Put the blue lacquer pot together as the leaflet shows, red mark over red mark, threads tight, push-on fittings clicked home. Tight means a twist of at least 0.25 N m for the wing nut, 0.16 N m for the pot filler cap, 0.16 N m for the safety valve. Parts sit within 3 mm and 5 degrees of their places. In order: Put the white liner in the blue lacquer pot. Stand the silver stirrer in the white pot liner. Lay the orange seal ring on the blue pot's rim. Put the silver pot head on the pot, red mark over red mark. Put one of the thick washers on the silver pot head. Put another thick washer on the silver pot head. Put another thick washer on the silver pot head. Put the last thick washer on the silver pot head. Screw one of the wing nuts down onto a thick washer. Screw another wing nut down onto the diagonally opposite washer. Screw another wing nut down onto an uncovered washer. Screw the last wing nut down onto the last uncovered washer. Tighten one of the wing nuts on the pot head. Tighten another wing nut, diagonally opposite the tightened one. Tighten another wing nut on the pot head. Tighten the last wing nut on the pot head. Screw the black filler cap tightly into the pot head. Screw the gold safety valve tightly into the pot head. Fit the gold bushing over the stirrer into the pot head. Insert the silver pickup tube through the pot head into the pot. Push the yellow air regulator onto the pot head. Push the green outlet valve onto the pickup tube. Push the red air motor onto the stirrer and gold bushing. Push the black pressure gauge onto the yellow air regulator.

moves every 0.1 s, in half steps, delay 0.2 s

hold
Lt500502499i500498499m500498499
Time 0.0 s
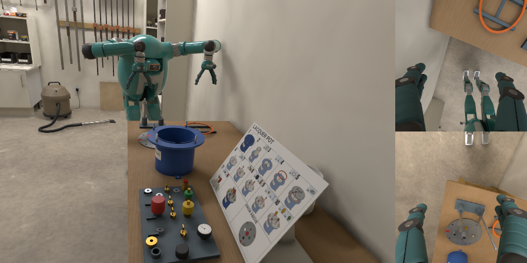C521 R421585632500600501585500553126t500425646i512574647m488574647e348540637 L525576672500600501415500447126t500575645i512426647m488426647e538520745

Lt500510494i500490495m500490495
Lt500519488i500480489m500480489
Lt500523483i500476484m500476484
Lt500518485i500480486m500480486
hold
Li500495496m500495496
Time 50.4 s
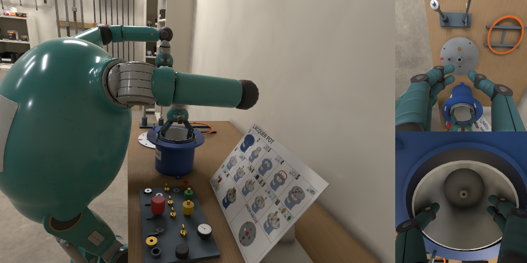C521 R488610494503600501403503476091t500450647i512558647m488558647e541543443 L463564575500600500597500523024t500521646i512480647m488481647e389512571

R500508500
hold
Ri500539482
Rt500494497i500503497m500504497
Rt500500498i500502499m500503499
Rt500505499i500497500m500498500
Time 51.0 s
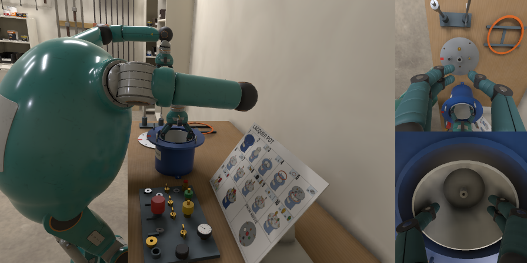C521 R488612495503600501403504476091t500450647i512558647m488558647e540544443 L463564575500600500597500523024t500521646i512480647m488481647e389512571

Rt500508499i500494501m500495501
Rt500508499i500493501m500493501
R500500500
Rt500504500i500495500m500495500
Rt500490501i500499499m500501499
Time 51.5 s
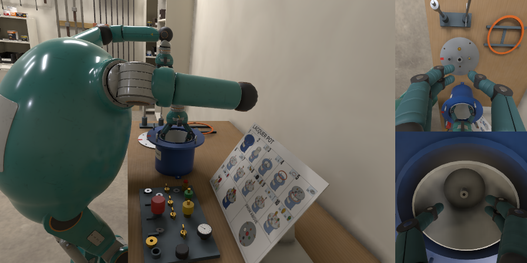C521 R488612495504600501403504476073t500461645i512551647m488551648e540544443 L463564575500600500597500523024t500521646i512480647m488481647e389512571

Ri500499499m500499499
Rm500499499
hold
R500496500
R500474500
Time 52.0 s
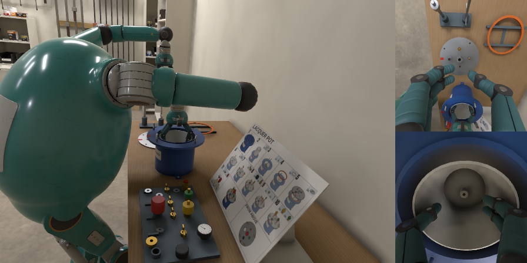C521 R488612495504600501403504476078t500452646i512548647m488548647e540544443 L463564575500600500597500523024t500521646i512480647m488481647e389512571

R500448500
R500422500
R501406497
R514408487
R531420472498496501500
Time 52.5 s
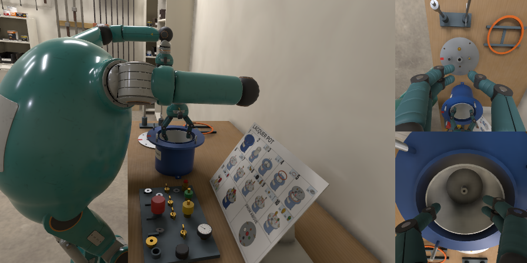C521 R488599495504600501403504476078t500452646i512548647m488547647e541535443 L463564575500600500597500523024t500521646i512480647m488481647e389512571

R550438455498490501500
R566452443498484501500e513456399
R575460437498480501500e509462384
R575458437498476501500
R574460435498474501500
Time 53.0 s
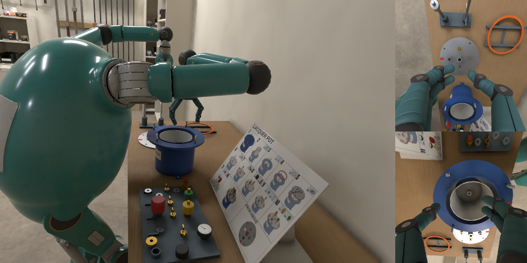C521 R501580484503600501406503467078t500452646i512548647m488547647e544523420 L463564575500600500597500523024t500521646i512480647m488481647e389512571

R574460435498474501500
R574462435498474501500
R575462437498472501500
R575464437498472501500
R576466435498472501500
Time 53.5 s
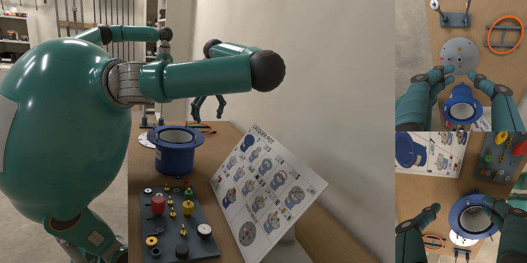C521 R521570466501600501416502446078t500452646i512548647m488547647e538515391 L463564575500600500597500523024t500521646i512480647m488481647e389512571

R576468435497472499500
R575472437497472499500
R562486448498480501500
R544500462498488501500
R524502480
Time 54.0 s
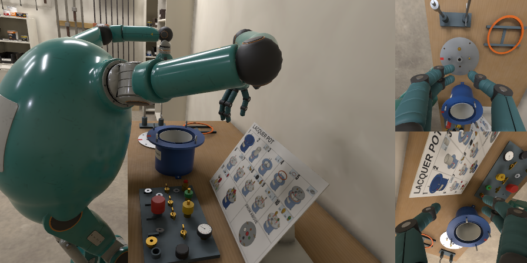C521 R541561449500600500432500427078t500452646i512548647m488547647e528510375 L463564575500600500597500523024t500521646i512480647m488481647e389512571

R508502494499498498500
R500500500
hold
hold
hold
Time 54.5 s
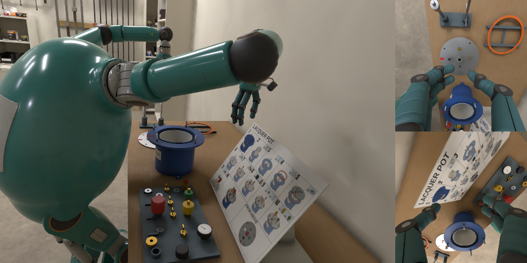C521 R546561446500600500435500424078t500452646i512548647m488547647e527509373 L463564575500600500597500523024t500521646i512480647m488481647e389512571

B500501497
B501505488
B502510475
B503515462
B504520451
B505524442
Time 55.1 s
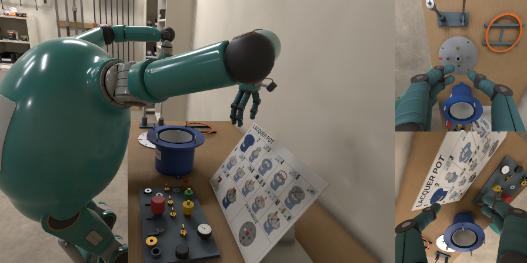C521 R544561441500600500431500427078t500452646i512548647m488547647e519509369 L468564574500600500598500517024t500521646i512480647m488481647e396512575

B506527434
B507529428
B508530425
B508530425
B507529427
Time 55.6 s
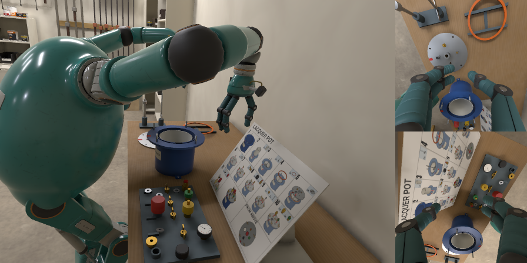C521 R531561421500600500416500446078t500452646i512548647m488547647e489509356 L490564568500600500600500493024t500521646i512480647m488481647e421512587

B506527431
B506525438
B505521447
B504517457
B502513468
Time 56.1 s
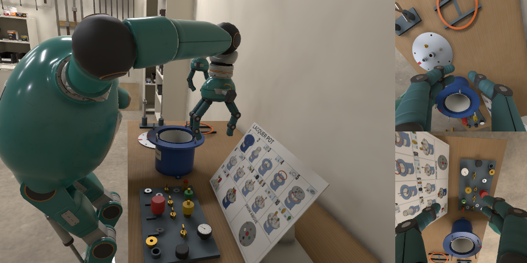C521 R513561403500600500405500470078t500452646i512548647m488547647e457509351 L511564556500600500595500468024t500521646i512480647m488481647e448512592

B501508481
hold
hold
hold
hold
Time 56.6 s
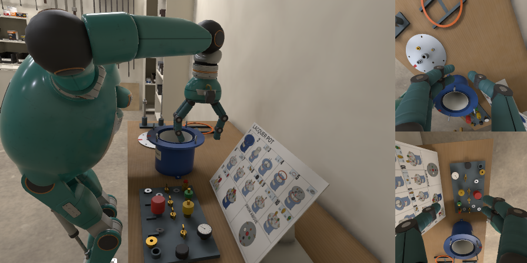C521 R506561399500600500403500478078t500452646i512548647m488547647e449509351 L517564552500600500592500460024t500521646i512480647m488481647e455512592

hold
L481502522500498500500
L463506543500496500500
L446508564497490499500
L436508577496486500500
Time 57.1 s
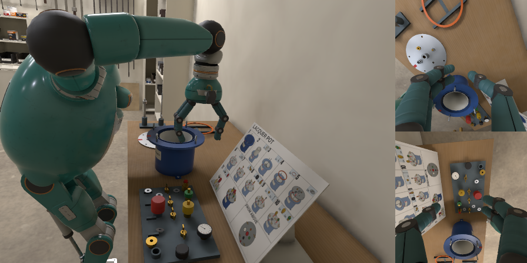C521 R507561398500600500403500478078t500452646i512548647m488547647e449509351 L514565554500600500592500461024t500521646i512480647m488481647e451513596

L431510584496482500500
L431510584496478500500
L431512584496476500500
L430512583496478500500
L430512583495478502500
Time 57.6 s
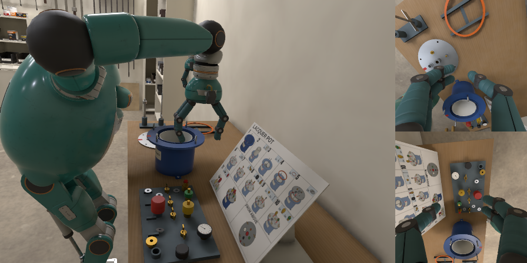C521 R506561398500600500403500478078t500452646i512548647m488547647e449509351 L497567576501600497597498477024t500521646i512480647m488481647e427514612

L431512584495476502500
L433514584496474500500
L432516582496476500500
L430516583495476502500
L431518584495476502500
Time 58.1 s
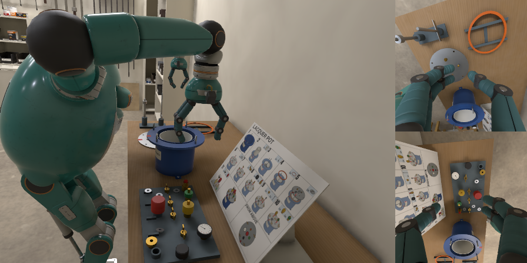C521 R506561398500600500403500478078t500452646i512548647m488547647e449509351 L478571598503600492600497500024t500521646i512480647m488481647e401513617

L433520584495476502500
L435524578495478502500
L446528564498484501500
L462526546500492500500
L480516524
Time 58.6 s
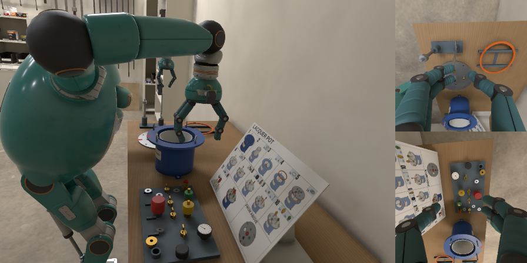C521 R506561398500600500403500478078t500452646i512548647m488547647e449509351 L459576620503599487598500521024t500521646i512480647m488481647e384510615

L494506507
L500502500500498500500
hold
hold
L501508497
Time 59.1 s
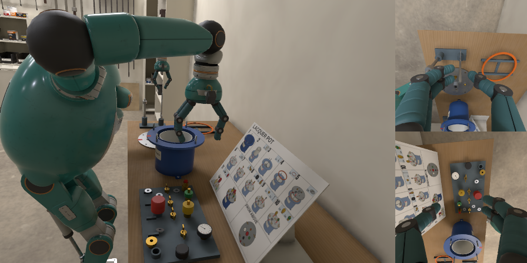C521 R506561398500600500403500478078t500452646i512548647m488547647e449509351 L455579625503599487597500524024t500521646i512480647m488481647e382510614

L502518495
L503536492
L501554488498498501500
L502572486
L502586486501498502500
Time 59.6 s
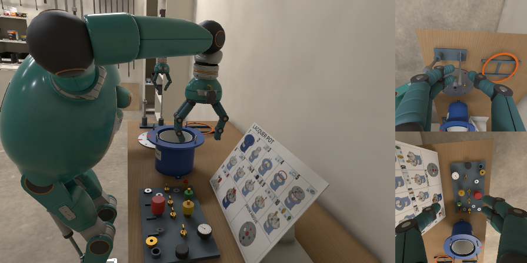C521 R506561398500600500403500478078t500452646i512548647m488547647e449509351 L456585623503599487597500524024t500521646i512480647m488481647e383511615

L502592486
L503590488
L502576490
L501560493
L502546495
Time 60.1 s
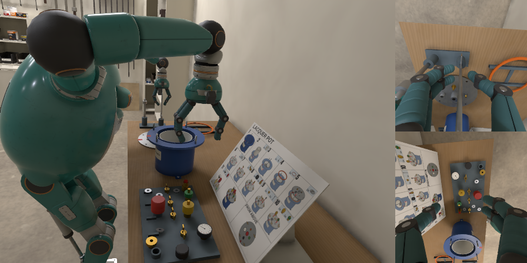C521 R506561398500600500403500478078t500452646i512548647m488547647e449509351 L456608620502599487597501525024t500521646i512480647m488481647e391515617

L502536495
L500526496
L501520497
hold
hold
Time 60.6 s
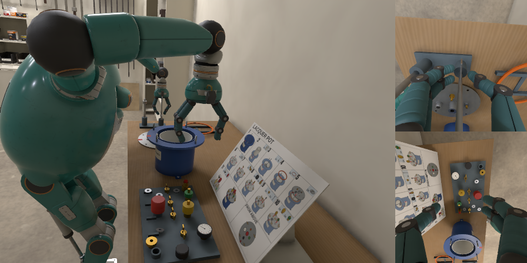C521 R506561398500600500403500478078t500452646i512548647m488547647e449509351 L457619618502599487597501525024t500521646i512480647m488480647e395519618

hold
Lt500495500i500505500m500505500
hold
Lt500495500i500505500m500505500
Lt500495500i500506500m500506500
Lt500495500i500505500m500505500
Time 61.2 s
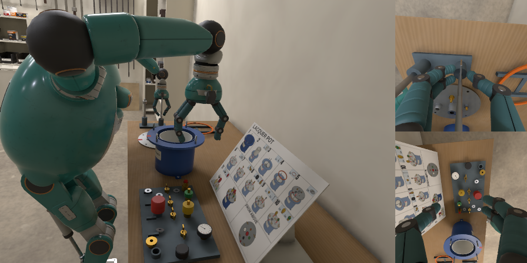C521 R506561398500600500403500478078t500452646i512548647m488547647e449509351 L457620618503599488597501525016t500517646i512484647m488484647e395519618

Lt500495500i500506500m500506500
Lt500495500i500506500m500506500
Lt500495500i500506500m500506500
Lt500495500i500506500m500501500
L500502500t500494497i500505498m500507497
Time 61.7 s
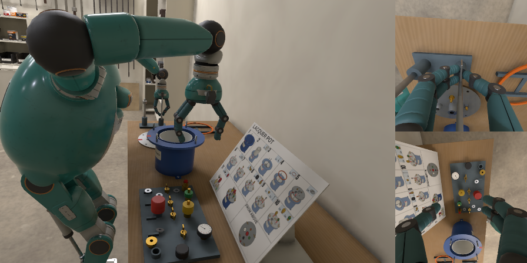C521 R506561398500600500403500478078t500452646i512548647m488547647e449509351 L457620618503599488597501525002t500510646i512491647m488491647e395519618

Lt500481489i500515492m500517491
Lt500471480i500523486m500526485
Lt500477485i500519489m500521489
Lt500477486i500520489m500520490
hold
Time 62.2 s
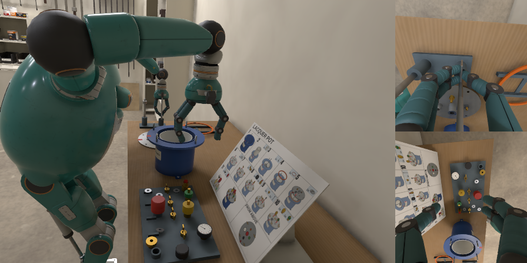C521 R506561398500600500403500478078t500452646i512548647m488547647e449509351 L457620618502599488597501525000t500507645i512493646m488493646e395519618

L500498500499498498500
hold
hold
L502490499
L502478499
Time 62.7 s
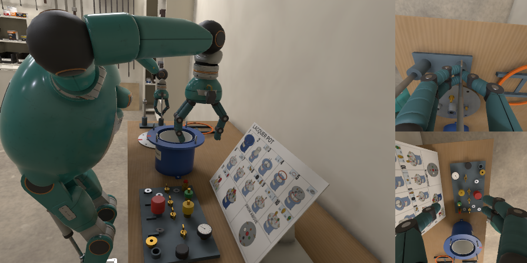C521 R506561398500600500403500478078t500452646i512548647m488547647e449509351 L457620618503599487597500526000t500507644i512493646m488493646e395519618

L500462500
L501448502t500476485i500521488m500521489
L501440502t500473483i500524487m500523488
L500434500t500476485i500521488m500521489
L499420498t500473483i500524487m500523488
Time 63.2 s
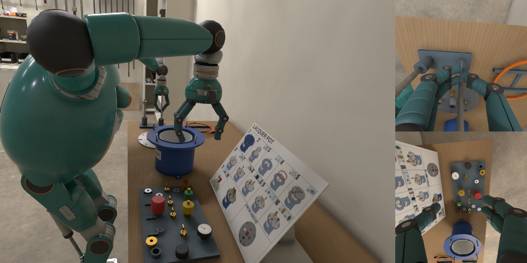C521 R506561398500600500403500478078t500452646i512548647m488547647e449509351 L457611618503599487597500526000t500507644i512493646m488493646e390515617

L502408495t500470480i500526485m500525486
L506408475t500469479i500528484m500526485
L512416450
L518440424i500528483
L521462407
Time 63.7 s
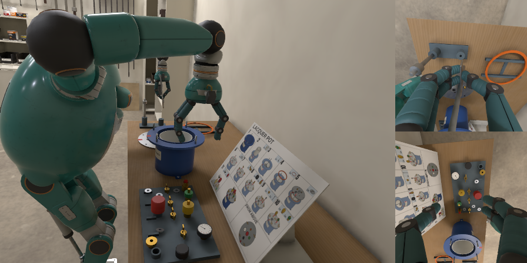C521 R506561398500600500403500478078t500452646i512548647m488547647e449509351 L458588614504599487597500526000t500507644i512493646m488494646e384510615

L524474399
L526478398
L526478398
L524478399
L523478397e570510503
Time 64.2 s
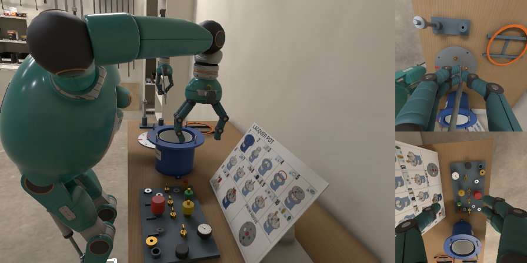C521 R506561398500600500403500478078t500452646i512548647m488547647e449509351 L464579589503599488597500526000t500507644i512493646m488494646e392512616

L523480397
L526478398
L526480398
L525480396
L523484397
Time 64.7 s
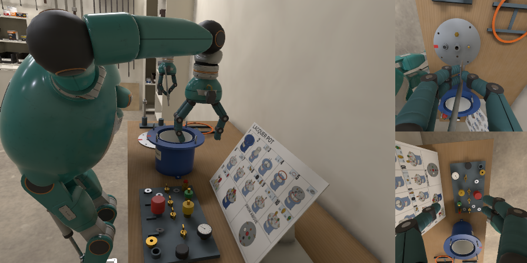C521 R506561398500600500403500478078t500452646i512548647m488547647e449509351 L471573561503599488597500526000t500507644i512493646m488494646e415515616

L523488397e604498457
L525490396
L525494396
L525498396
L525500396
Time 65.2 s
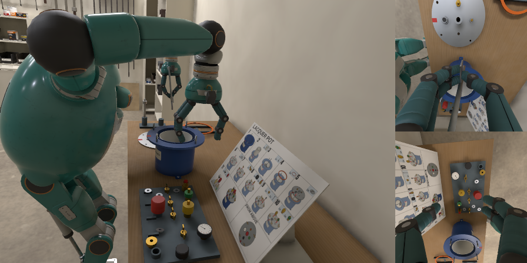C521 R506561398500600499403500478078t500452646i512548647m488547647e449509351 L478569532503599488597500526000t500507644i512493646m488494646e444516603

L525500396
L522512404e567498421
L518528419
L512550449
L506568475
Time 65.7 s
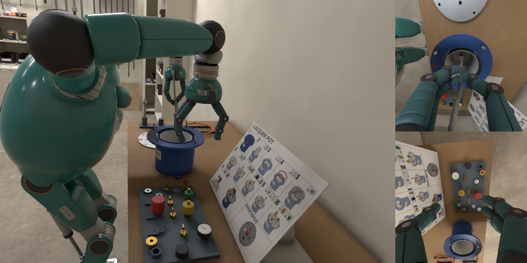C521 R506561398500600499403500478078t500452646i512548647m488547647e449509351 L484571505503599488597500526000t500507644i512493646m488494646e464516582

L503578492
L500580500
L500576500
L500568500
L500548500
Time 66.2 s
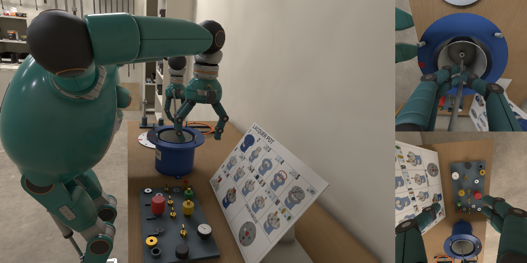C521 R506561398500600500403500478078t500452646i512548647m488547647e449509351 L486591500503599488597500526000t500507644i512493646m488494646e468528579

L498530501
L498514501
Li500529482
hold
hold
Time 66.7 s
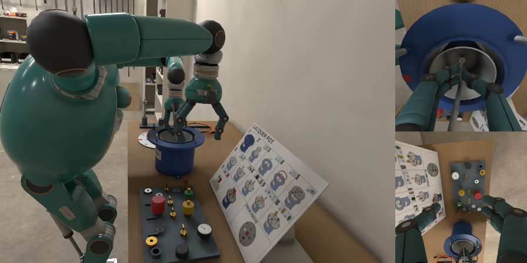C521 R506561398500600500403500478078t500452646i512548647m488547647e449509351 L485601500503599487597500526000t500507644i512493646m488494646e468533579

L501504502499500503500
L503510501498500505500
L503520503497500508500
L503528503496500511500e499516503
L503530503495500513500
L503526503495500513500
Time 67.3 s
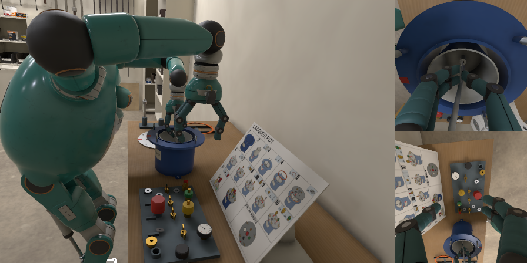C521 R506561398500600500403500478078t500452646i512548647m488547647e449509351 L486605500497599485596506526000t500507644i512493646m488494646e468536580

L503522501
L504516498499500503500
L502512495
L502510495
L503510497
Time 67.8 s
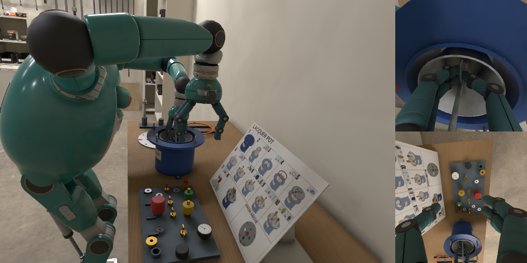C521 R506561398500600500403500478078t500452646i512548647m488547647e449509351 L486610500491598483596513526000t500507644i512493646m488494646e468540579

L502510499
hold
hold
hold
L500506500
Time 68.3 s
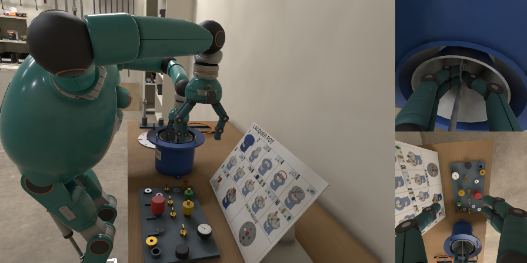C521 R506561398500600500403500478078t500452646i512548647m488547647e449509351 L487613499491598483596513526000t500507644i512493646m488494646e469541579

L500514500t500470480i500529481
L500524500
L500528500
L500524500
L500518500t500477486i500523487m500520490
L501510502t500492496i500508496m500507497
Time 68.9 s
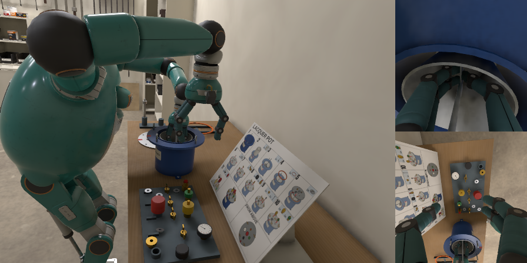C521 R506561398500600500403500478078t500452646i512548647m488547647e449509351 L487618499491598483596513526000t500507644i512494646m488494646e468545578

Lt500501500i500499500m500499500
Lt500502500i500498500m500498500
Lt500503500i500497500m500497500
Lt500503500i500497500m500496500
hold
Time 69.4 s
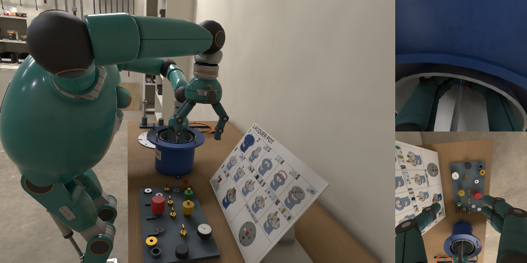C521 R506561398500600500403500478078t500452646i512548647m488547647e449509351 L487620500491598483596513526001t500510645i512491647m488491647e468546578

Li500497500m500497500
Lt500502501
hold
Lm500499500
Lt500501500
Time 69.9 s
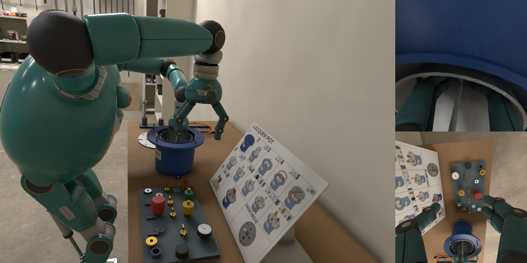C521 R506561398500600500403500478078t500452646i512548647m488547647e449509351 L487620500491598483596513526008t500513645i512487647m488488647e468546578

hold
hold
hold
L497488499502500495500
L497474499503500488500
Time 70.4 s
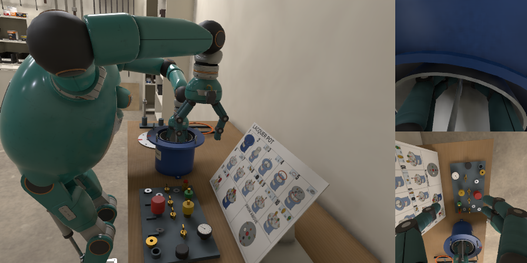C521 R506561398500600500403500478078t500452646i512548647m488547647e449509351 L487620500491598483596513526010t500514646i512487647m488487647e468546578

L497462499505500482500
L497450499506498484500
L500426500504498489500e502446499
L501406502e499434503
L497398503
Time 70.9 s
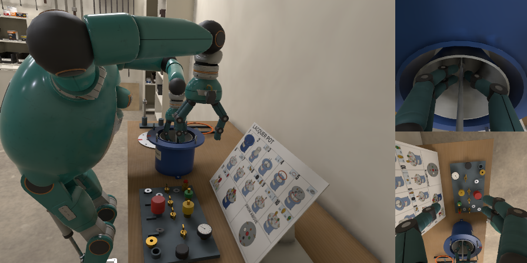C521 R506561398500600500403500478078t500452646i512548647m488547647e449509351 L487607500504599487596500527010t500514646i512487647m488487647e469536579

L494398507503500503500t500504500i500496500m500496500
L490398518505502502500t500510500i500490500m500490500
L490410531508500503500
L502454556
L516500578503500501500
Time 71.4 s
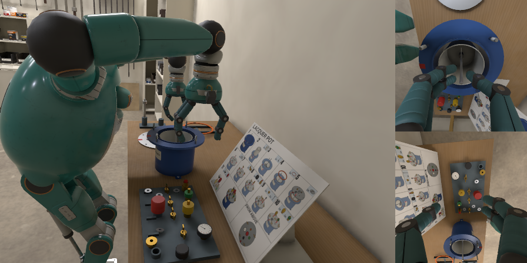C521 R506561398500600500403500478078t500452646i512548647m488547647e449509351 L485580504503600491596500527025t500522646i512480647m488480647e466520582

L524530592t500509500i500491500m500491500
L530536594503502501500t500517500i500483500m500483500
L530538594t500524500i500476500m500476500e454512549
L530538594503500501500t500527500i500473500m500473500
L530536594504500500500t500526500i500472500m500472500
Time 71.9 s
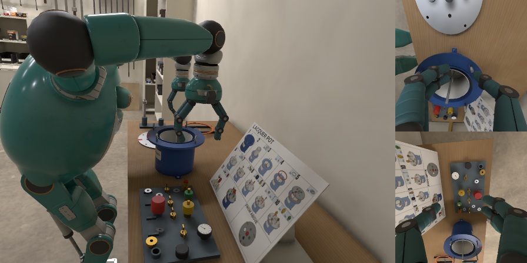C521 R506561398500600500403500478078t500452646i512548647m488547647e449509351 L491585527502600492597500526058t500539646i512463647m488463647e454523597

L527538593t500525499i500474499m500474499
L529538592t500516500i500482499m500482499
L529538592502502499500t500510499
L529538592504502500500t500504500
L529540592
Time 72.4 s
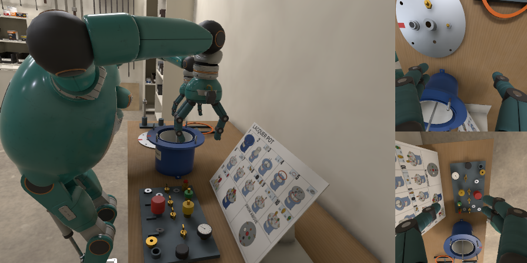C521 R506561398500600500403500478078t500452646i512548647m488547647e449509351 L499596553501600494597500525125t500571646i512429647m488429647e443527606

L529540592
L527540593504500498500
L527540593504502500500e493512503
L528542590e500512500
L530542590503500501500
